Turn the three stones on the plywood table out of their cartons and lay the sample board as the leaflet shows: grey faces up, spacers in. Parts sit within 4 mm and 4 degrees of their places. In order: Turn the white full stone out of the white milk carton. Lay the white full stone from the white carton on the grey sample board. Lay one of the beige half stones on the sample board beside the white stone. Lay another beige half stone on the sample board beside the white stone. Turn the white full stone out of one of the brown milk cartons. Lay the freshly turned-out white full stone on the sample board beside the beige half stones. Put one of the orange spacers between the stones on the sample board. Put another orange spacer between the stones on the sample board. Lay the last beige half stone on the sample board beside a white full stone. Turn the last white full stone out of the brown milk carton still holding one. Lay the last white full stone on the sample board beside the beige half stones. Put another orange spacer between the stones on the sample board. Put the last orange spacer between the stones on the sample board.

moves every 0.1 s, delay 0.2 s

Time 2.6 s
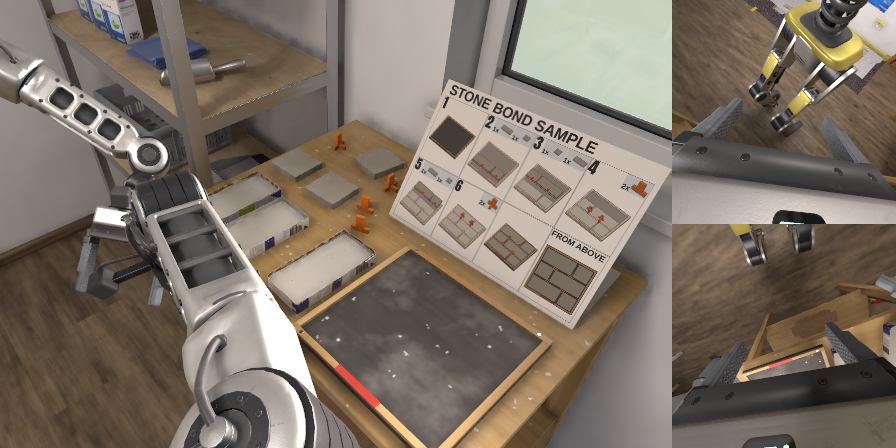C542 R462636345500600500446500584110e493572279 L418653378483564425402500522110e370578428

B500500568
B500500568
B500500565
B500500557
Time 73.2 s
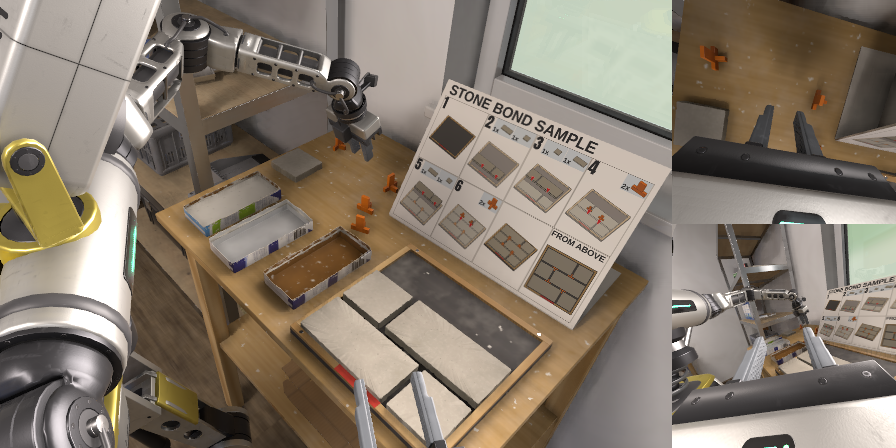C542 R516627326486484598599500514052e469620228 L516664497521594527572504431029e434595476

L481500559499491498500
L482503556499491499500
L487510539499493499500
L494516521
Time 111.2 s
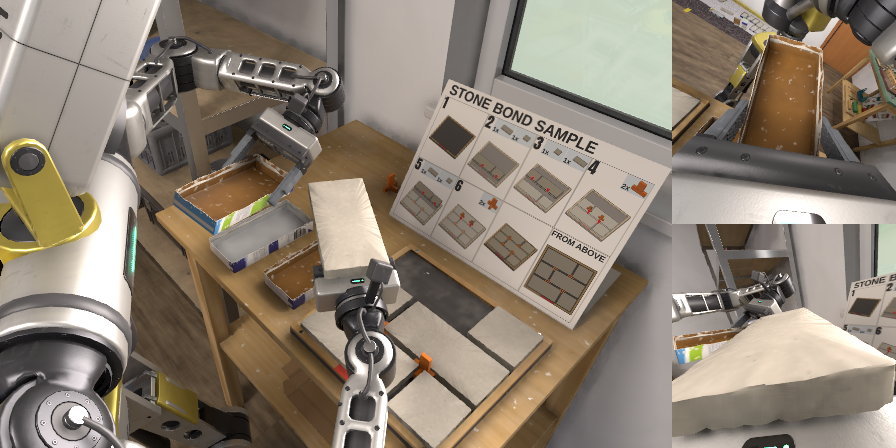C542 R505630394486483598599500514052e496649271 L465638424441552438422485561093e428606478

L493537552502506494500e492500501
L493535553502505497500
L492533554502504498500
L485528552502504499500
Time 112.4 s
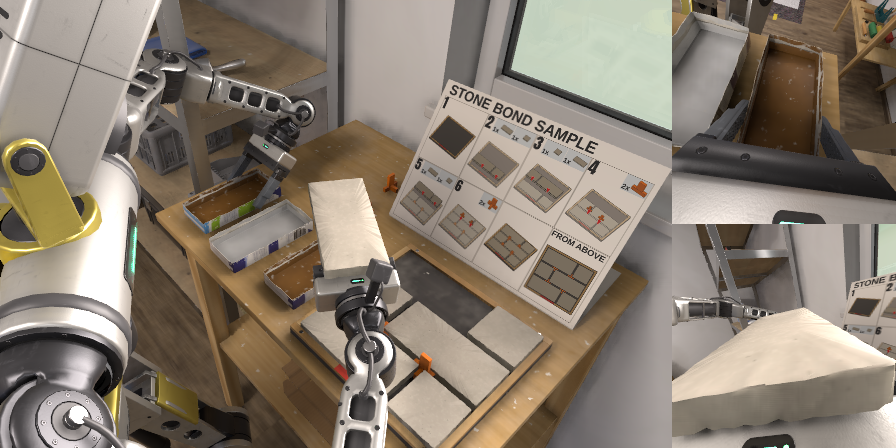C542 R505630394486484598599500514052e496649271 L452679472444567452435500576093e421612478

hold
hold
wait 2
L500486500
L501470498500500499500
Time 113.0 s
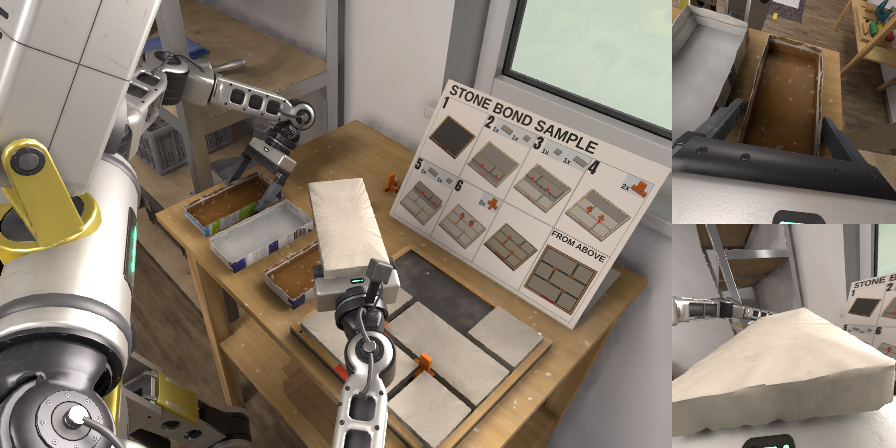C542 R505630394486484598599500514052e496649271 L452680472443567452435500576107e421612478

L502460489498500495500
L504454479496500490497
L506450471495501487500
L507448466494501486500
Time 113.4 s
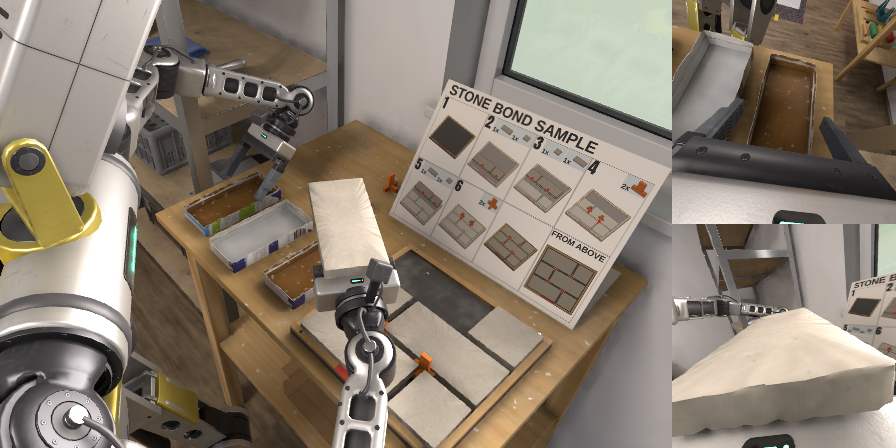C542 R505630394486484598599500514052e496649271 L452669470446568451435503576107e416609478

L511448464496499486500
L516450463499497487500
L523453464503495489500
L530457465506492491500
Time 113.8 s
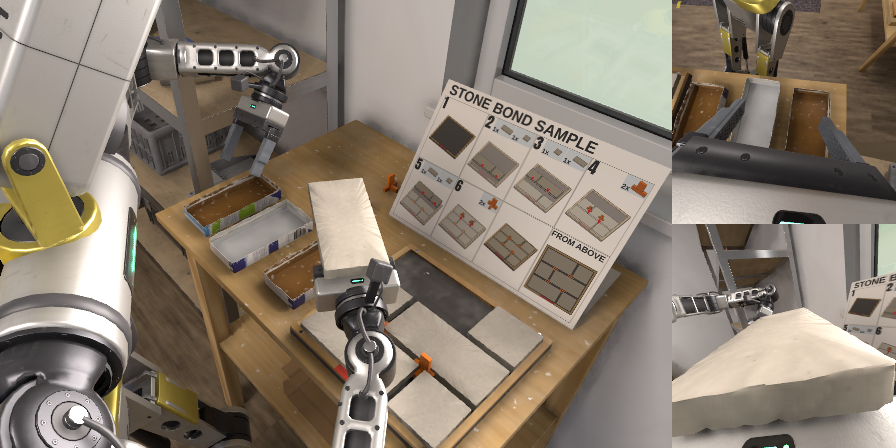C542 R505630394486483598599500514052e496649271 L457644454463577447438522575104e405603477

L537461465510488493500e532493503
L542466466514485496500e543489500
L543472463516482498500e551484497
L541477458516478498500
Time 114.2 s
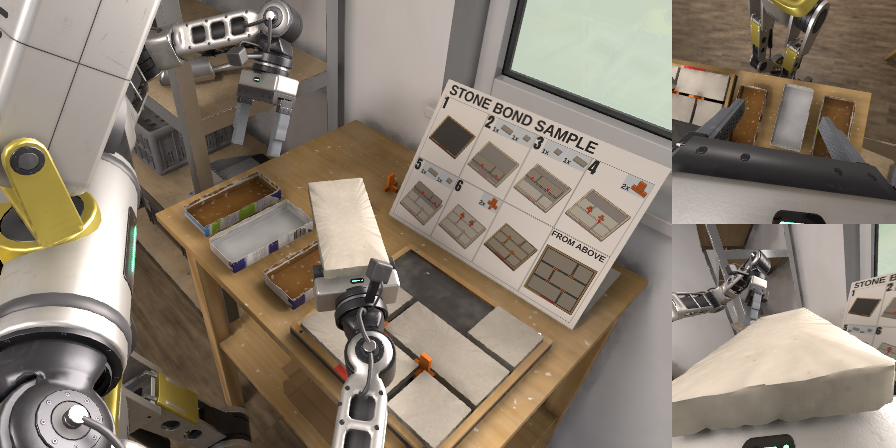C542 R505629394486484598599500514052e495649271 L471625439481587455431520569104e418600478

L538482454516475499500
L535486451515473500500
L532491448514471500500
L529494446513470500500e552470465
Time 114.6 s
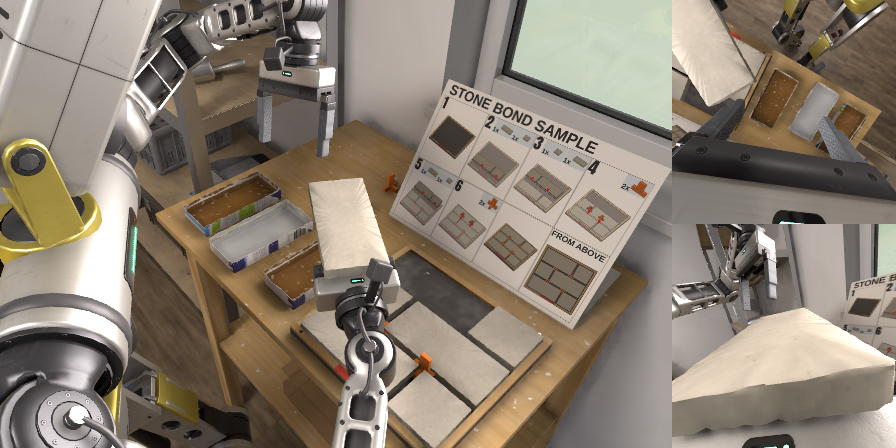C542 R505629394486484598599500514052e496649271 L489616420494596474411506545104e443591472

L527496445513469500500e549467457
L525498448512471500500e544470452
L518508462508479500500
L510516479504488500500
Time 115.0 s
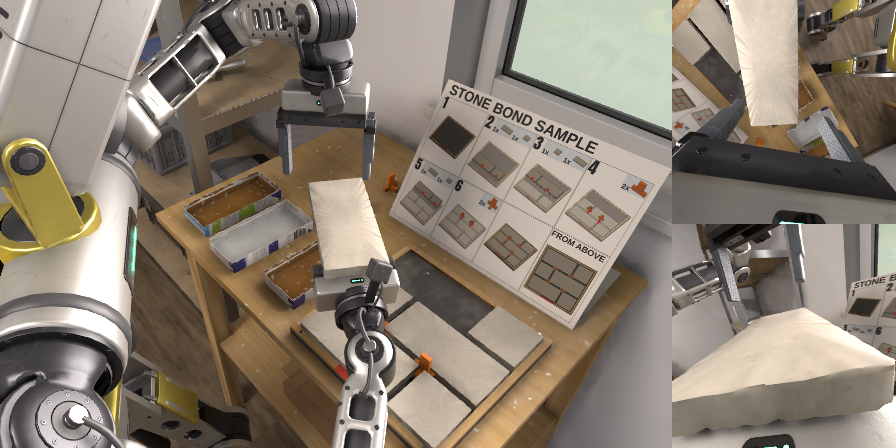C542 R505630394486484598599500514052e496649271 L500613399500600492400501507104e461580460

L504513493501495500500
hold
hold
L500500500500500500500
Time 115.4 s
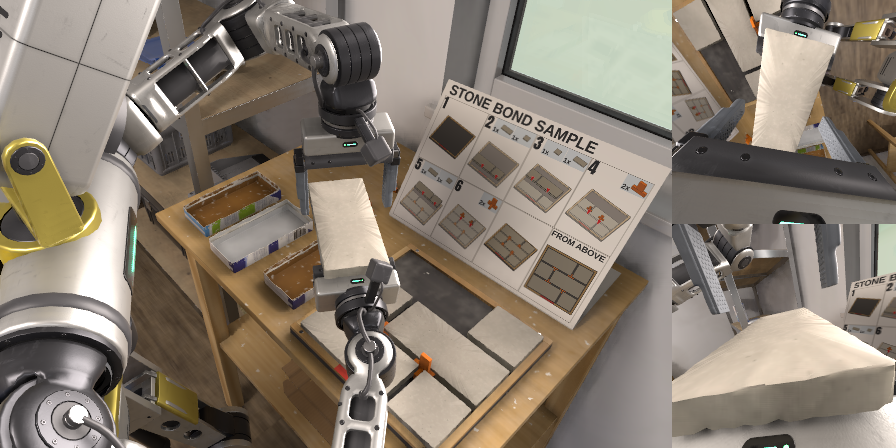C542 R505630394486484598599500514052e496649271 L506617388500600501401500486104e470576449

L500500500
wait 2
L500507501
L499514501500499500500
L499517501
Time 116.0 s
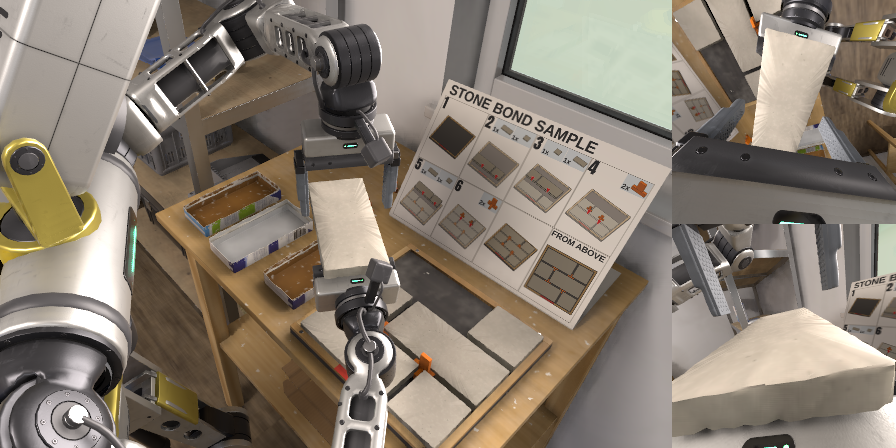C542 R505630394486484598599500514052e496649271 L506618388500600500401501486104e470576449

L500515500
L500509500
hold
hold
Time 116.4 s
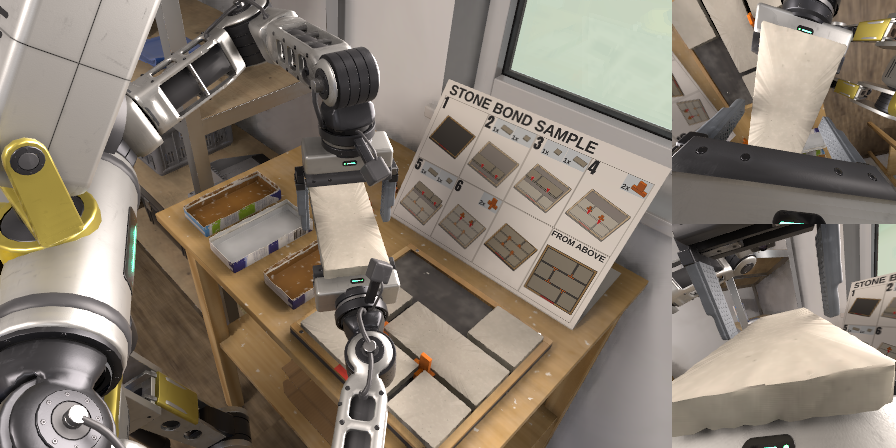C542 R505630394486484598599500514052e496649271 L506625388500600501401500485104e471580450

L500500500500500500468
hold
hold
hold
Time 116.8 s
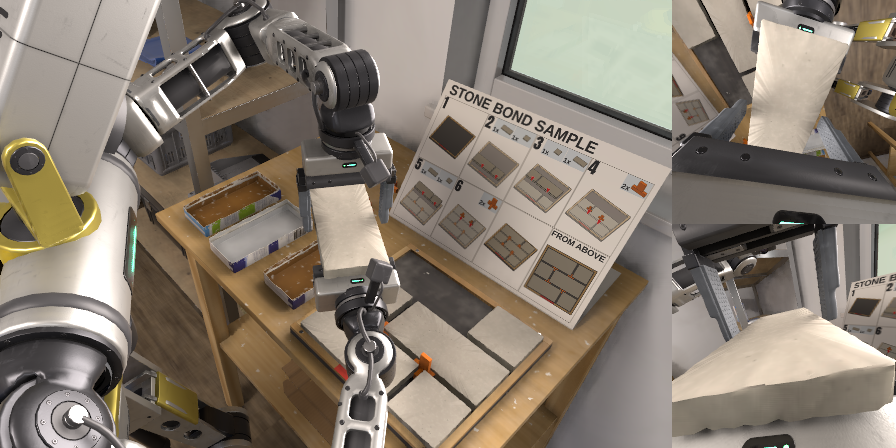C542 R505630394486484598599500514052e496649271 L506625388500600501401500485086e471580450

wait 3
R500500499
R501505489
R503512477
R507518463
R510520453e473502466 L500496499
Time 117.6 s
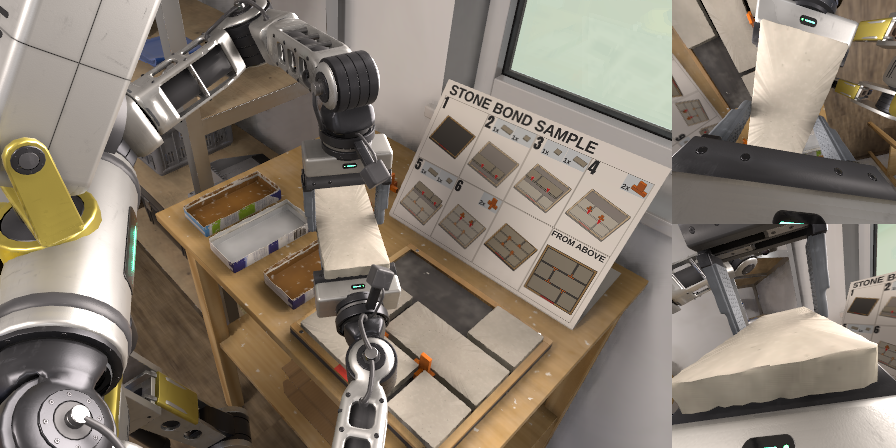C542 R505631390486483598599500514052e494650269 L506625388500600501401500485086e471580450

R512520448 L502488500
R513519446 L506484502500498500500
R513518446 L518503507500493499500
R513517449 L530526512501488498500
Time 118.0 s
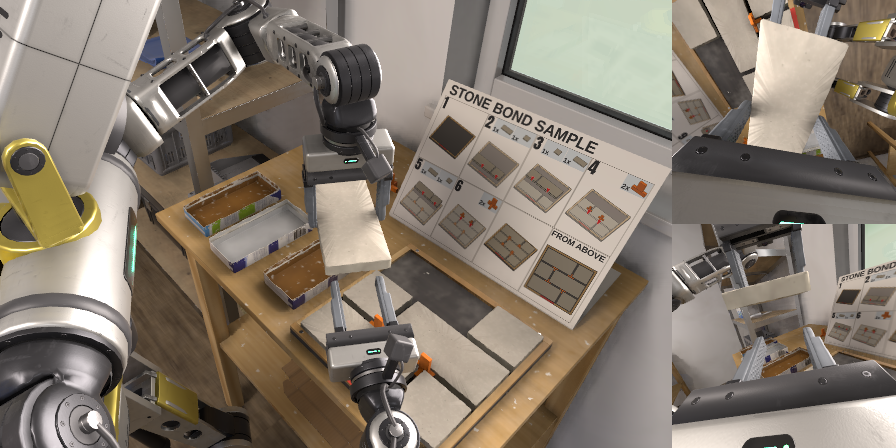C542 R511641366486484598599500514052e480650252 L507621389500600500401500484086e471579450

R512514460 L536538515501486498500
R508510472 L537540515500486498500
R503505485 L537541515500486498500e510517494
L537541515501485498500
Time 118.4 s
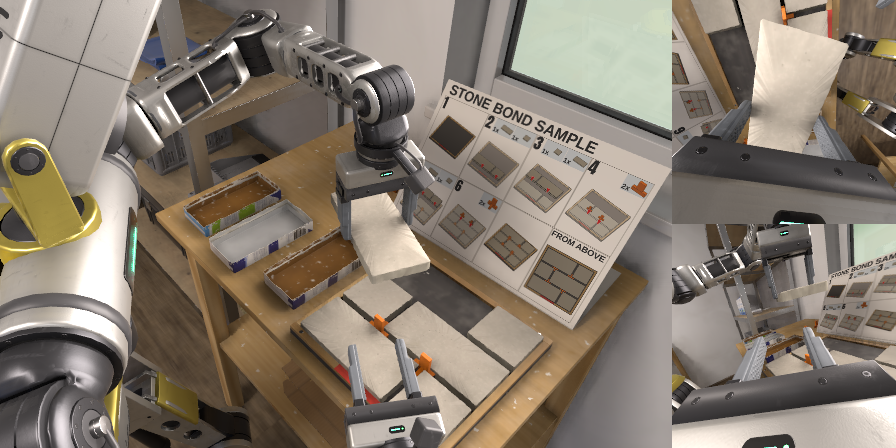C542 R516646349486484598599500514052e474647244 L520634394502600502406502467086e473584449

L538540515501485498500
L538540515501486498500
L537540515501486498500
R500500500 L534539513501487497500
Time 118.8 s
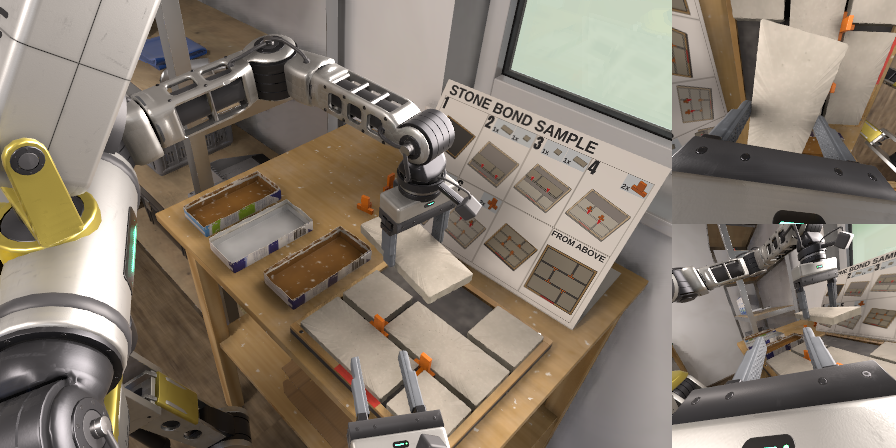C542 R516647347486484598599500514052e473647243 L536653401503600503415504447086e478592446

L523534509501491498500
L510526504500496499500
L503513501
L501503500
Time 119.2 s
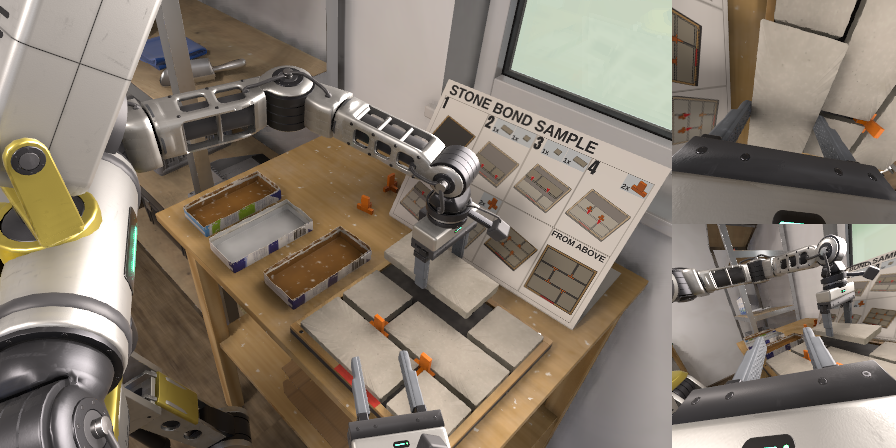C542 R516647347486483598599500514052e473647243 L548670406505600505425507434086e483604438

hold
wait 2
L500500499
L499502499
L499507500
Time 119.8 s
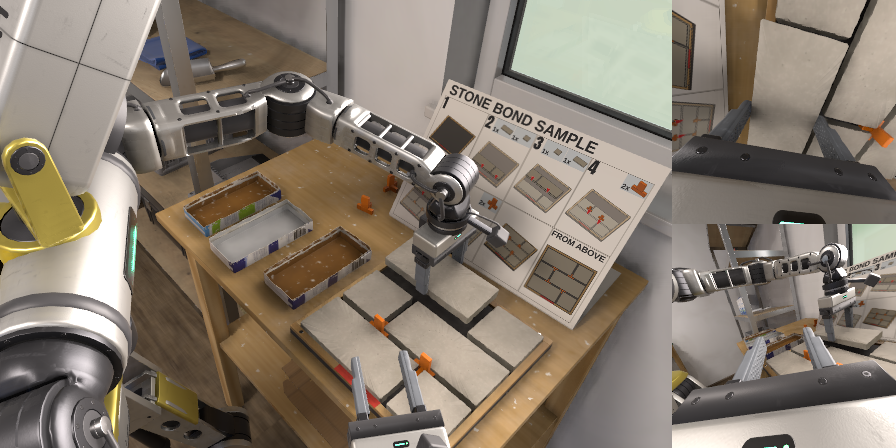C542 R516647347486483598599500514052e473647243 L549672406505600505425507434086e483604438

L499511500
L497508497
L493503495
hold
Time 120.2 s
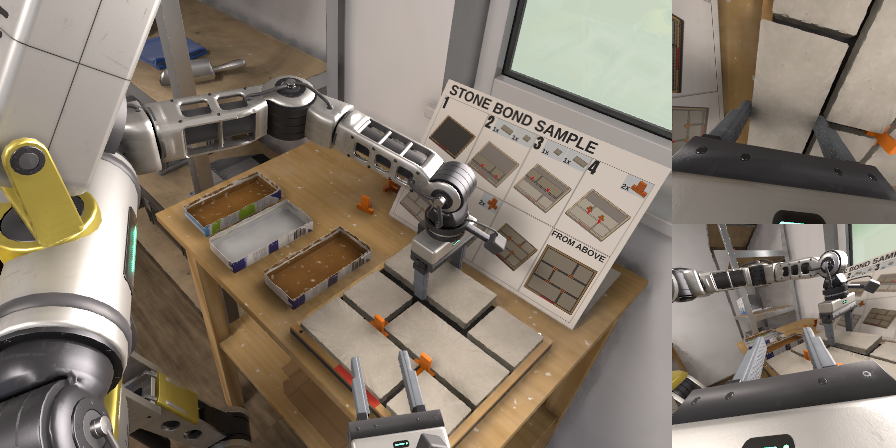C542 R516647347486483598599500514052e473647243 L548676406505600505425507434086e483606438

hold
L499502500498500503500
L499504500496501506500
L499503500497501504500
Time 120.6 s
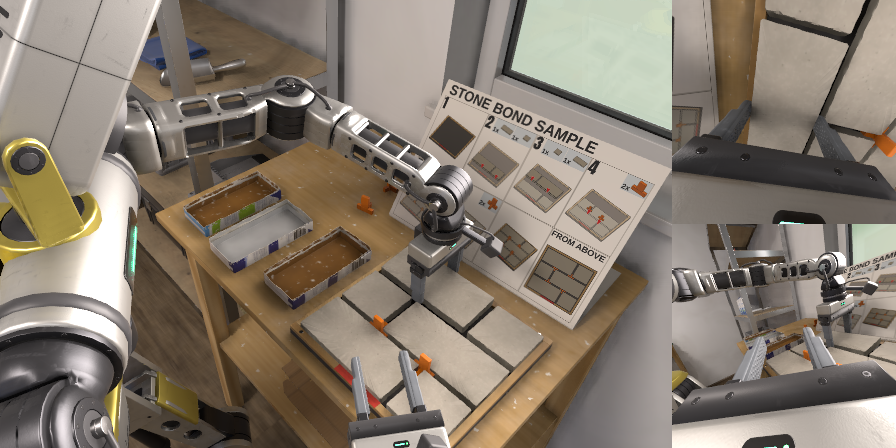C542 R516647347486483598599500514052e473647243 L547676405505600504426507433086e483606438

hold
L499500500500500500500
hold
L499500500
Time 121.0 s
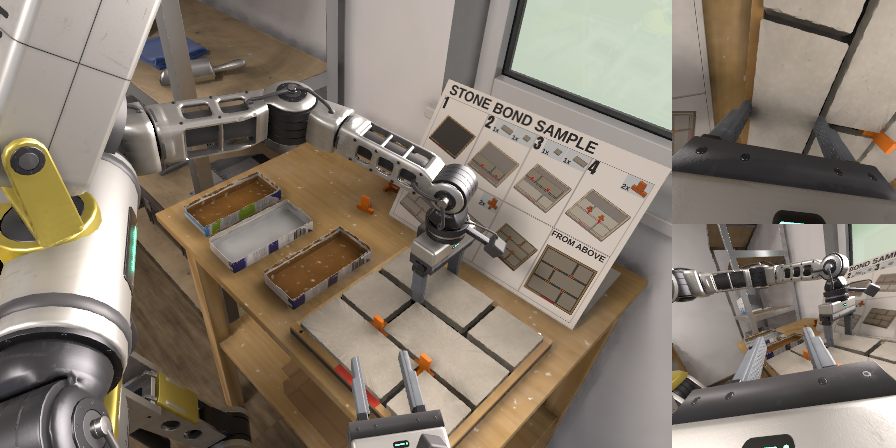C542 R516647347486483598599500514052e473647243 L547677405501600500425501433086e484608437

L499500501
L499500502
L499500503
R500500500 L499501504
hold
L500500502500500500514
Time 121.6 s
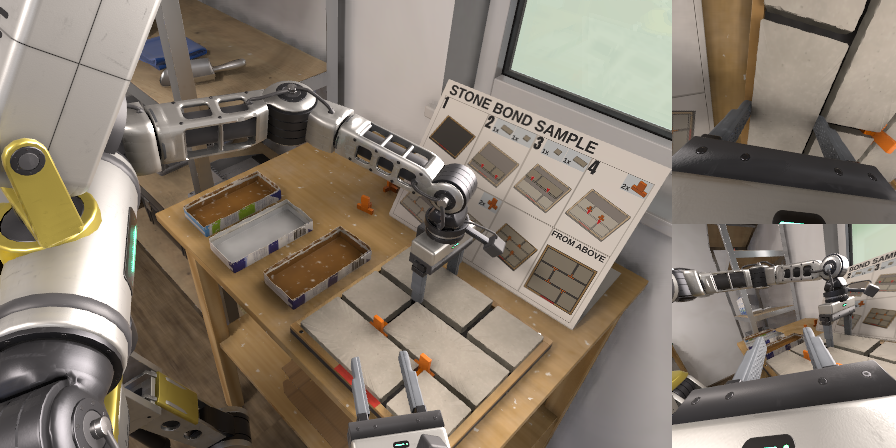C542 R516647347486483598599500514052e473647243 L547678405500600500425500434086e483608437

L500500502500500500503
hold
hold
hold
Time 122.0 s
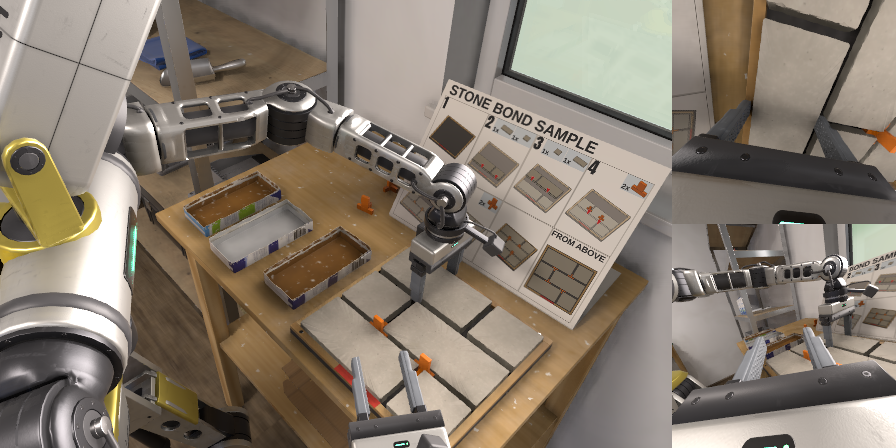C542 R516647347486483598599500514052e473647243 L547678406500600500425500433089e483608437

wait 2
L500491500
L500482500
L498478504
L495478511499499499500
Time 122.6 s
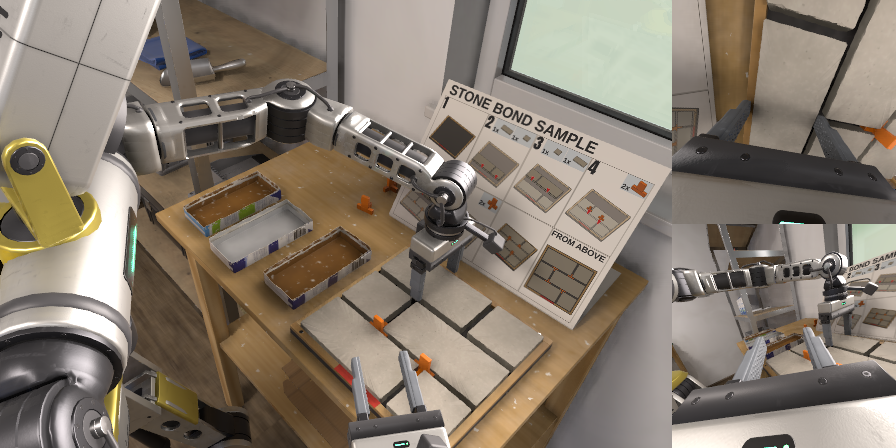C542 R516647347486483598599500514052e473647243 L547675406500600500425500434089e483608438

L489476524497497497500
L482474537495496496460
L479476546494496495460
L478481549494495494460
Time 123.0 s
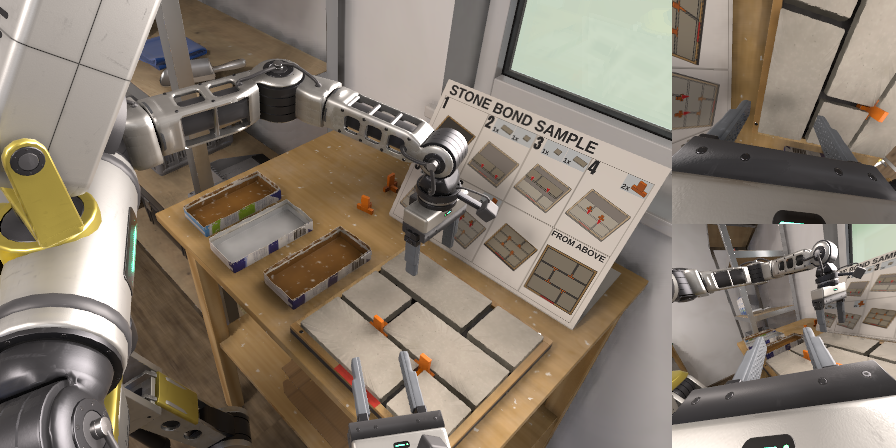C542 R516647347486483598599500514052e473647243 L542663416505600496428501431078e475601451

L477487550494495494480e454496539
L476493551494495494500e452500534
L476501552494495494500e453504528
Re502497498 L477507552494495494500
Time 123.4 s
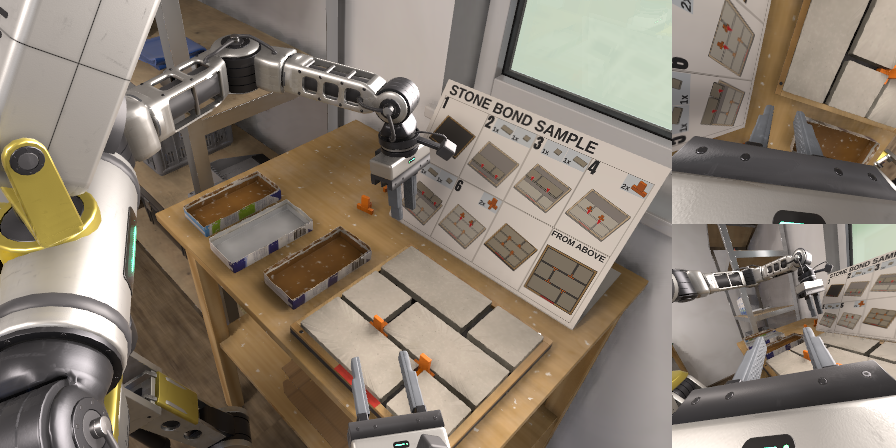C542 R516647347486483598599500514052e473647243 L531657438515598488433501425029e455600468

L478514550494495494500
L479520545495496494500
L486524530497497496500
L494522515
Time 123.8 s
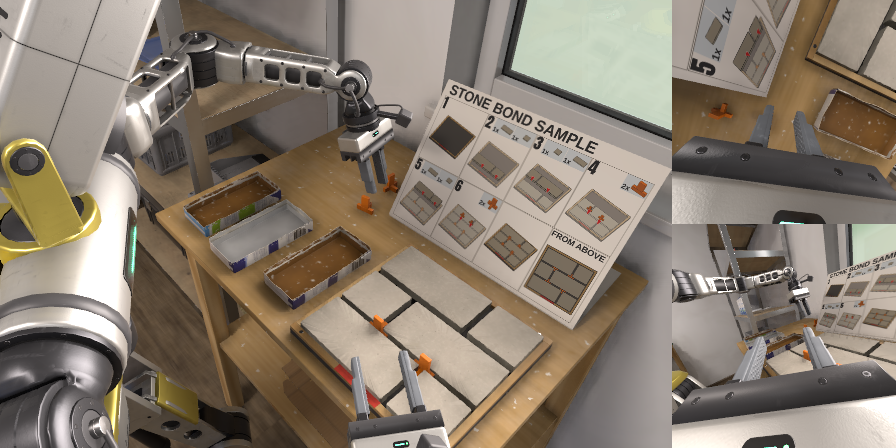C542 R516647347486483598599500514052e473646243 L522661458525595481439501421029e439602475

L498514506499499500500
hold
L500500500500500500500
hold
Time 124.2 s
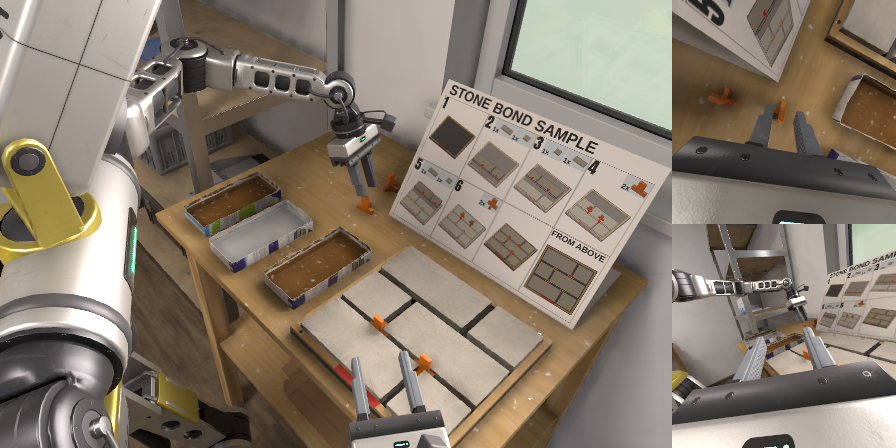C542 R516647347486483598599500514052e473646243 L519669464528594479440500420029e433606477

hold
hold
L500508500
L500516500500499500500
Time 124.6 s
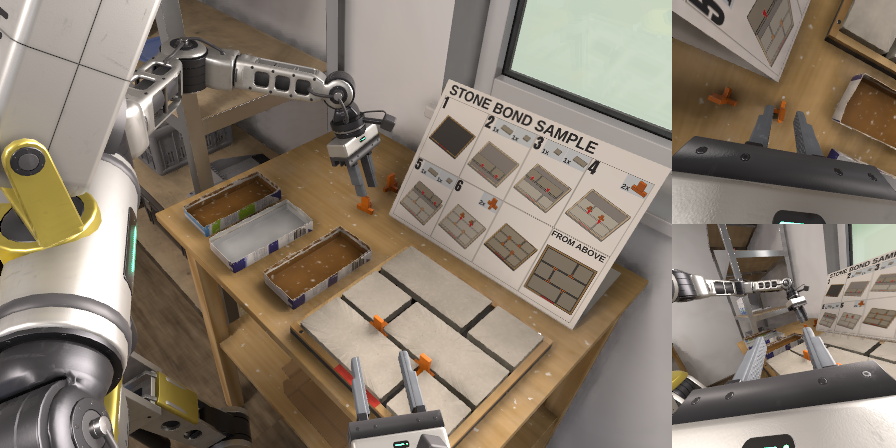C542 R516647347486483598599500514052e473646243 L519669464528594480440500420029e433606477

L500518500
L500516500
L500510500
L500503500
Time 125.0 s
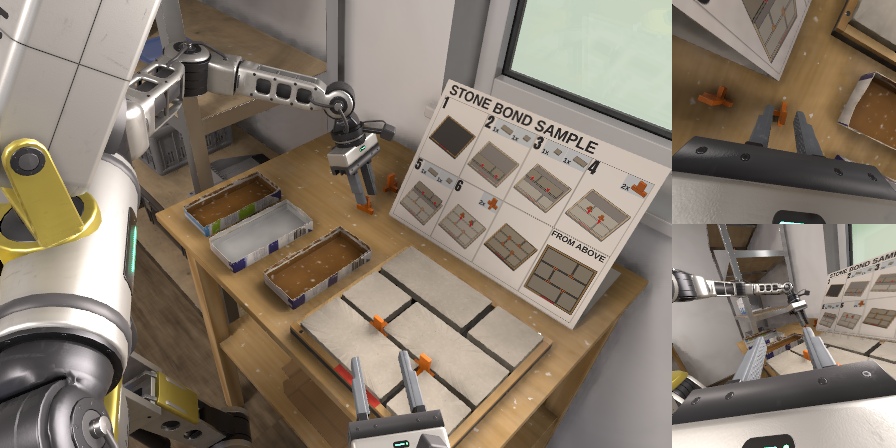C542 R516647347486483598599500514052e473646243 L520675464528594480441500419029e434607476

hold
L500500500500500500471
L500500500
hold
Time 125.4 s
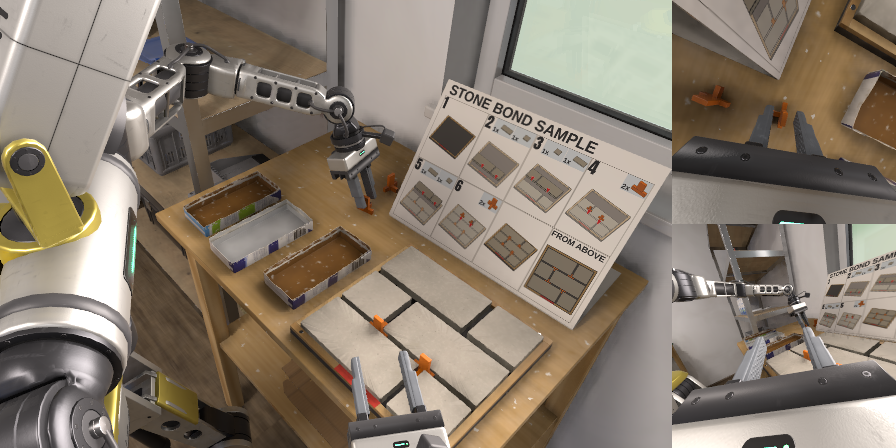C542 R516647347486483598599500514052e473646243 L520677464528594480441500419015e434608476

hold
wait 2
L500487500
L501475497
L507475483500501500500
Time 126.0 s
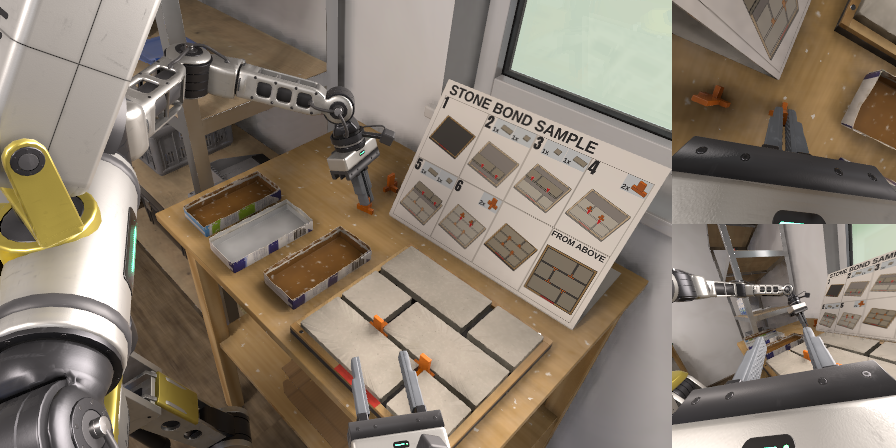C542 R516647347486483598599500514052e473646243 L519677464528594480441500419006e434608476

L513482468500502500500
L519489454500503500500
L522495446500504500500e531495490
L523497444500504500500
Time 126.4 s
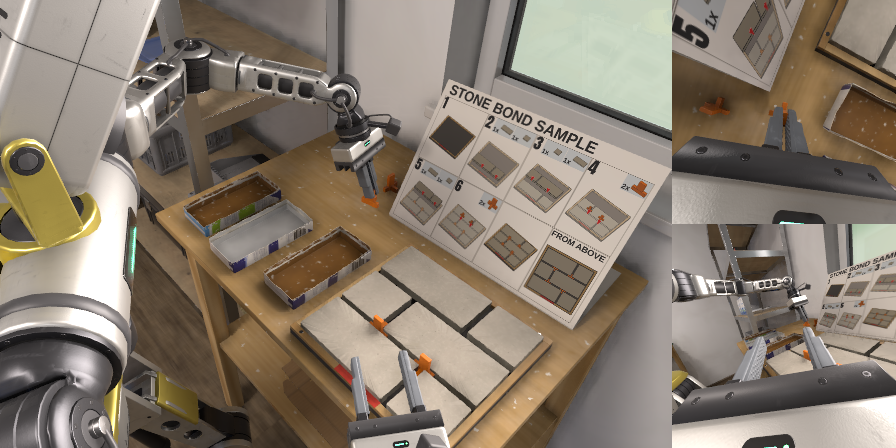C542 R516647347486483598599500514052e473646243 L524667454527594479439500421006e439606475

L523497444500504500500
L523497444500504500500
L522497444500504500500
L522497443500504499500
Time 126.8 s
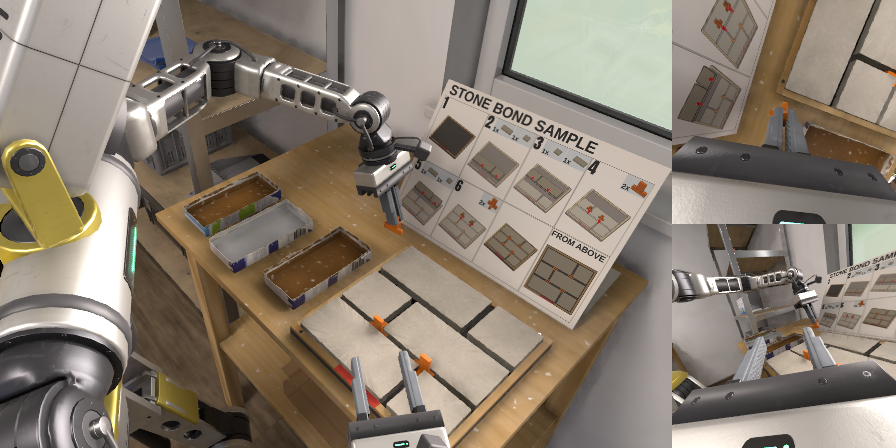C542 R516647347486483598599500514052e473646243 L533665432526594478435500424006e452604470

L523497444499504499500
L523497444499504500500
L523497444500504500500e535497460
L522498444500504499500
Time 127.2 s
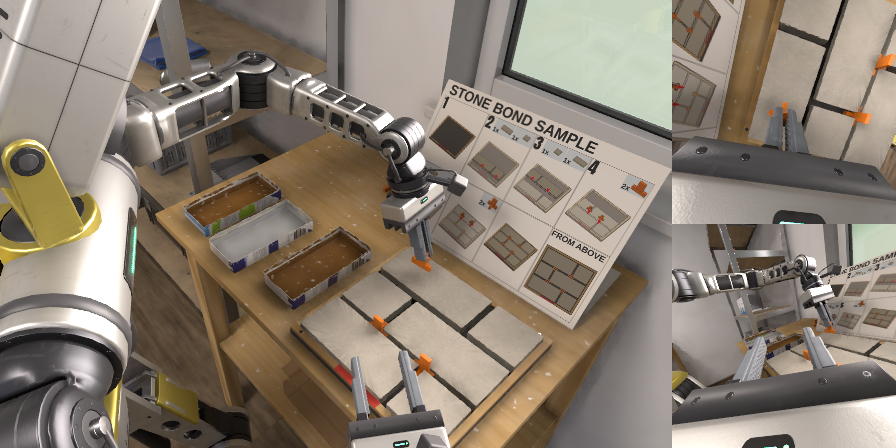C542 R516647347486483598599500514052e473646243 L544664404524594476430500429006e472605454

L521499448500504499500
L515508463
L508515481
L503512494
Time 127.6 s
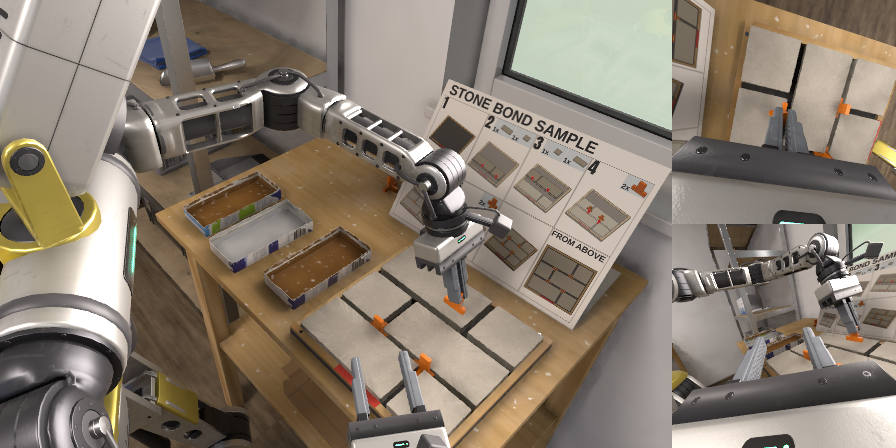C542 R516647347486483598599500514052e473646243 L553663383523594475426500433006e483604439

hold
hold
hold
hold
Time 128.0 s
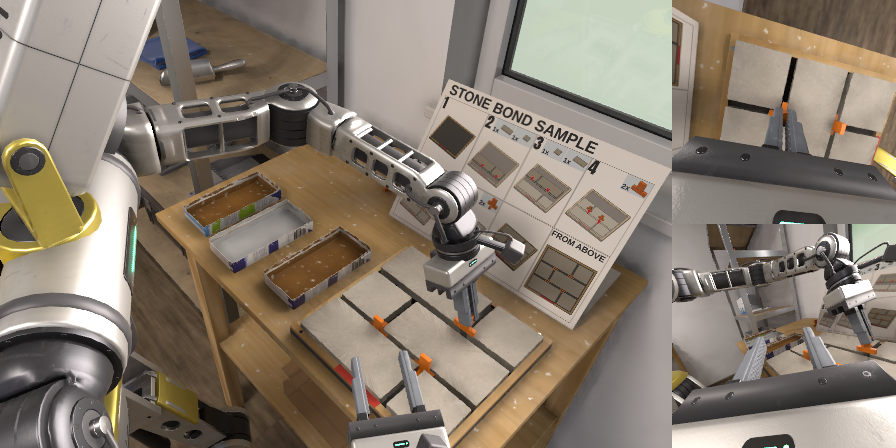C542 R516647347486483598599500514052e473646243 L555668378523594475426500433006e485607434

hold
L500500500
L499502500
L499504501
L499505501
L500505500
L500506500
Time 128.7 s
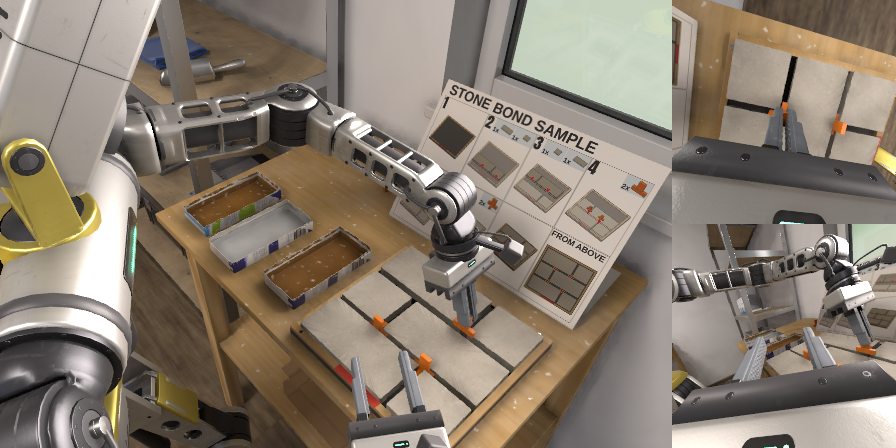C542 R516647347486483598599500514052e473646243 L555668378523594475426500433006e485607435

L500506500
L500506500
L500506500
L500505500
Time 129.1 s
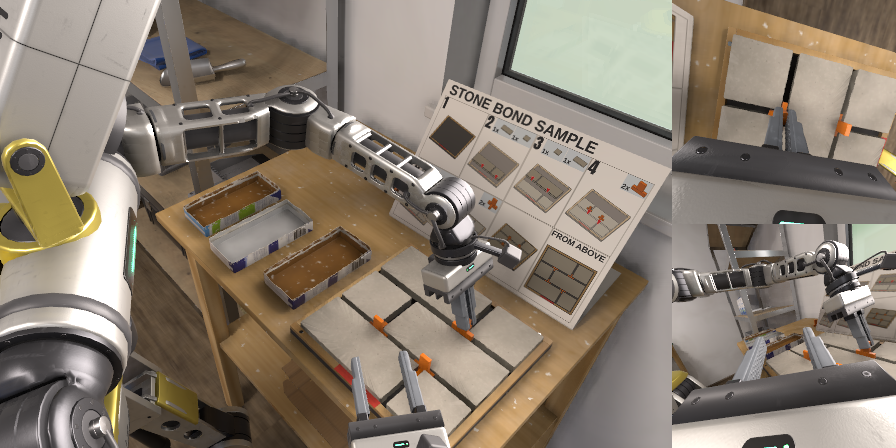C542 R516647347486483598599500514052e473646243 L555671378523594475426500433006e485609434

L500505500
hold
L500501500500501500515
L500500500500501500511
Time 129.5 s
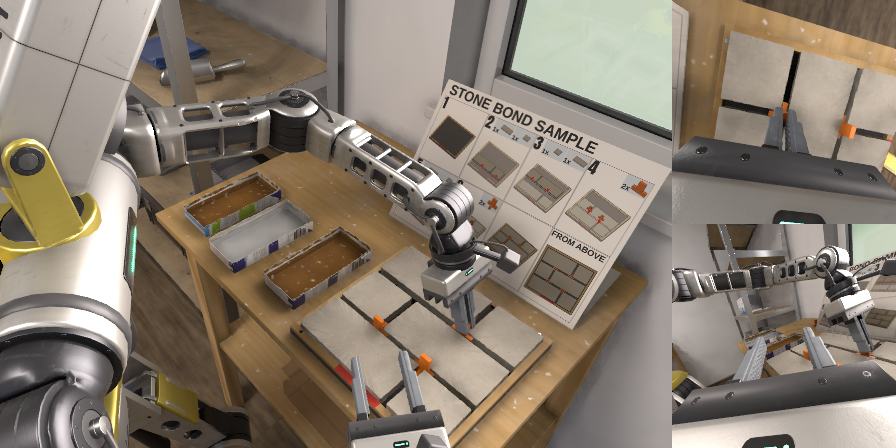C542 R516647347486483598599500514052e473646243 L555673378523594475426500433006e485610434

hold
hold
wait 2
L500491500
L500482500
